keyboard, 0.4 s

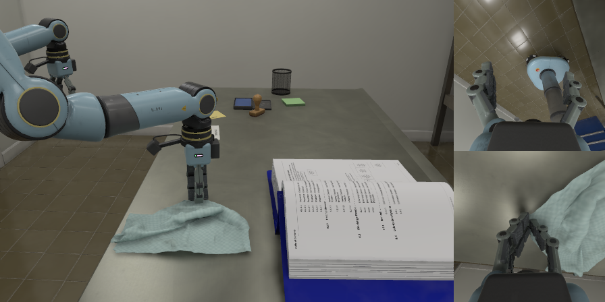R -66 470 801, -1 100 0, 17 0 -99, 0. L -515 386 1249, 0 100 0, 76 0 -65, 104. Camera 478, 0 40 92, 100 0 0

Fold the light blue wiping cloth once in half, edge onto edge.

R> d2 r18 s3 x1
